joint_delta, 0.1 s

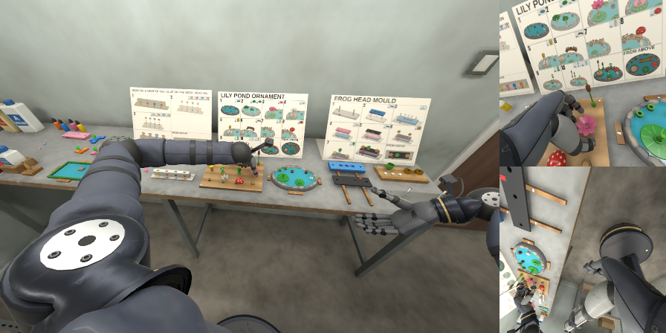R joints 53 29 -40 76 100 -93 117, 557 -62 129, -21 98 -4, -9 -6 -99, 96, tips 15 -12 123, 21 106 124, 4 106 125, -13 107 122, -28 104 102. L joints 68 65 -83 109 35 -70 113, 579 349 42, 27 -21 -94, -63 -78 0, 34, tips 15 -13 124, 15 -80 126, 6 -44 74, -10 -40 66, -21 -39 60. Torso joints 630. Base. Head 35 42. Camera 119 48 548, 61 43 -67, 57 -82 0

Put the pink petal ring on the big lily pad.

Rt500500500 L493496498495491506506499t500500500m500500499r500500500l500500500 B500500500
